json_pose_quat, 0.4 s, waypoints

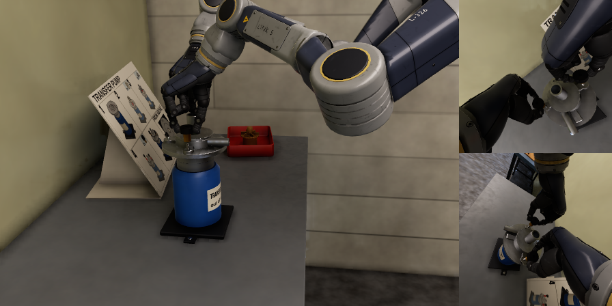R 599 -69 246, 0 0 -100, 36 93 0, 12, tips 16 27 125, 16 63 126, 6 45 63, -10 43 56, -22 42 51. L 604 42 245, 0 0 -100, -100 6 0, 12, tips 15 -28 124, 15 -64 126, 6 -45 62, -10 -43 56, -22 -41 51. Base. Camera 420 915 538, 11 -92 -37, -99 -10 -2
{"right": {"position": [0.599, -0.069, 0.246], "rotation": [0.001, -0.182, -0.983, 0.000], "gripper": 0.012, "thumb": [0.016, 0.027, 0.125], "index": [0.016, 0.063, 0.126], "middle": [0.006, 0.045, 0.063], "ring": [-0.010, 0.043, 0.056], "little": [-0.022, 0.042, 0.051]}, "left": {"position": [0.604, 0.042, 0.245], "rotation": [0.001, -0.687, 0.726, 0.000], "gripper": 0.012, "thumb": [0.015, -0.028, 0.124], "index": [0.015, -0.064, 0.126], "middle": [0.006, -0.045, 0.062], "ring": [-0.010, -0.043, 0.056], "little": [-0.022, -0.041, 0.051]}, "base": [0.000, 0.000, 0.000]}

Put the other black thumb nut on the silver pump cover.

{"right": {"position": [0.599, -0.069, 0.236], "gripper": 0.000, "thumb": [0.017, 0.045, 0.120], "index": [0.018, 0.047, 0.120]}, "left": {"position": [0.604, 0.042, 0.236], "gripper": 0.000, "thumb": [0.017, -0.047, 0.119], "index": [0.018, -0.045, 0.120], "little": [-0.021, -0.041, 0.051]}}
